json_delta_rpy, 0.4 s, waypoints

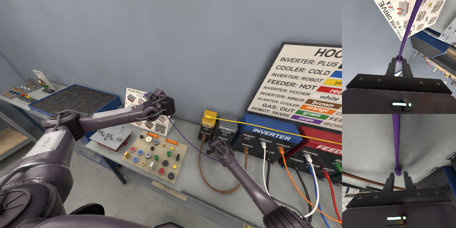R 565 -233 909, 3 -66 -75, 100 4 0, 26. L 622 330 1255, 57 78 -25, -76 39 -52, 17. Base. Camera 137 27 1608, 71 24 -66, 32 -95 0

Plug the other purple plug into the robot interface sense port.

{"right": {"position": {"x": -0.8, "y": -0.5, "z": -12.3}}, "left": {"position": {"x": -0.1, "y": 0.4, "z": -0.1}, "grip": 0.00}}
